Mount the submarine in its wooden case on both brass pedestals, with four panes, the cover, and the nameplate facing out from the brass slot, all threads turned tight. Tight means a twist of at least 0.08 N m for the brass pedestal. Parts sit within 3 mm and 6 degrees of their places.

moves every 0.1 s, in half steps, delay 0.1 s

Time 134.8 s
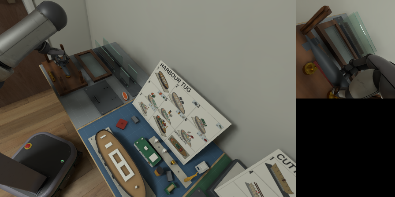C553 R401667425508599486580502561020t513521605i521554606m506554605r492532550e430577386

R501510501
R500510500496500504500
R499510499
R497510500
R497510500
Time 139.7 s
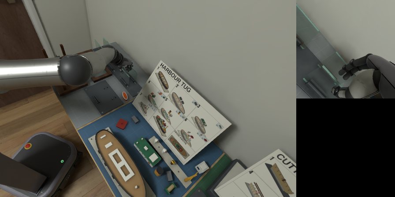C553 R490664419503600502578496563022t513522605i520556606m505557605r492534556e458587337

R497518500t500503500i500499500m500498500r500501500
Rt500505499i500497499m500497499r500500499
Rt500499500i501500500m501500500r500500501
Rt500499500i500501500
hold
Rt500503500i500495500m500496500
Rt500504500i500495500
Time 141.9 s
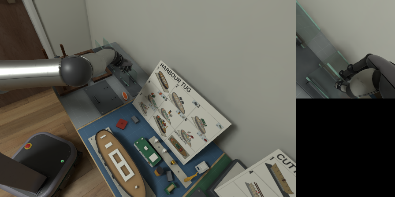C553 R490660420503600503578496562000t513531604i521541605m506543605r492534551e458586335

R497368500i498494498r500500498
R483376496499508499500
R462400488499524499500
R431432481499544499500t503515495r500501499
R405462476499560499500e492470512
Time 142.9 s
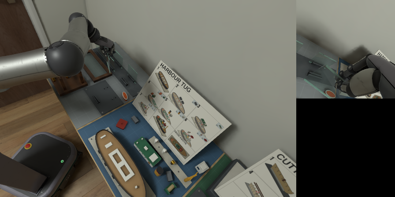C553 R463633412506600500600494508000t513532604i521541605m506544605r492536547e453571340

R376502467499580496500e455450596
R376502467497580497500e439440596
R374502466497580497500e421430594
R376500467497582497500e417436584
R377502466499582496500e426458573
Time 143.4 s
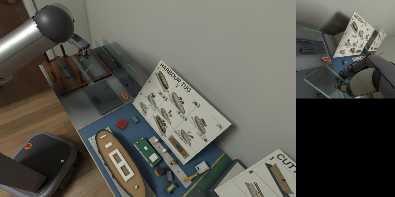C553 R438633405507600495587491452000t513532604i521541605m506544605r492536547e440558359

R395510471499570496500
R423526478499550499500
R454532488499530501500
hold
hold
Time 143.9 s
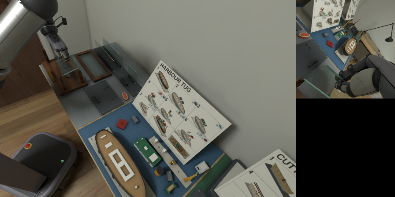C553 R421637401507599492561489422000t513532604i521541605m506544605r492536547e433557368

hold
hold
R497500500t503515494i497494497r500499501
hold
Rr500499501
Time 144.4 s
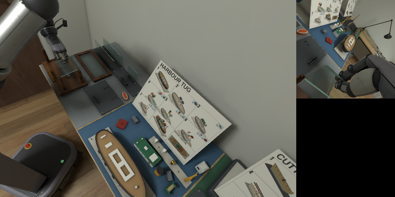C553 R420638400506599492561490421000t512531604i520541605m506543605r492535548e433557368

Ri499496498r500499501
Rr500499501
Rr500499501
hold
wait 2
R499500499503506500500
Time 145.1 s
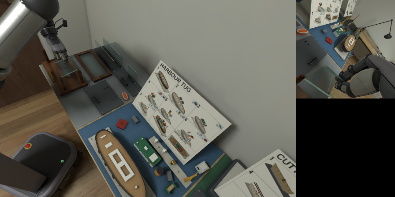C553 R420638401506599492561490421000t512531604i520541605m506543605r492534549e433557368

R500502497508516503500
R500504497511522503500
R502506496510524505500
R499508496507518505500
R499510499
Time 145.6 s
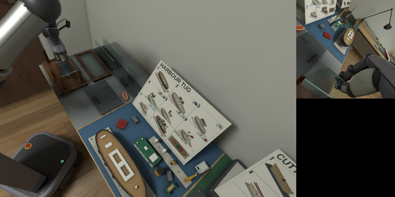C553 R420639400503600497550496413000t512531604i520541605m506543605r492534549e435558366

R499510499
R499512499
R497512500
R497512500
R497510500501500499500
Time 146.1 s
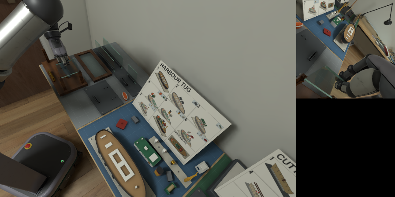C553 R420642400502600498549497413000t512531604i520541605m506543605r492534549e436559367

R497510500
R497510500
hold
hold
hold
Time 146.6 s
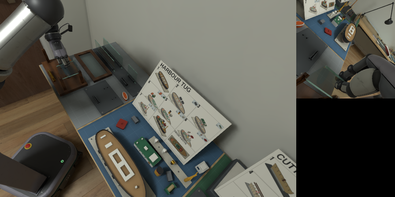C553 R421644400502600498548497413000t512532604i520541605m506543605r492534549e436560368

hold
R497514500
R497532500499500501500
R497554500
R499568499
R499574499
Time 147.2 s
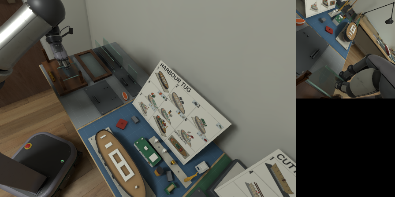C553 R420650400502600497548497413000t512532604i520541605m506543605r492534549e436564371

R499570499
R496556498
R497540500
hold
hold
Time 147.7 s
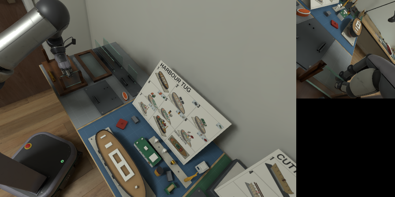C553 R420662400502600497548497413000t512532604i520541605m506544605r492534549e436570376

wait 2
Rt502508497i499497499m500497498r500499500
Rt500501500i500501500m500499500r500500501
R497500500t500499500i500502501m500501500r500501500
Rt500498500i500503501m500503500r500501500
R497500500t500497500i500505501m500504500
Rt500492500i501511500m500508500r500499501
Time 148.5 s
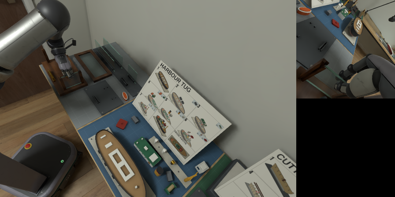C553 R420663400502600497548497413004t512529605i520544606m506547605r492534549e435570377

Rt500494500i500511500m499508500r500500504
Rt500498500i500509499r500500505
Ri500504499
Rr500500502
R499486499r500500501
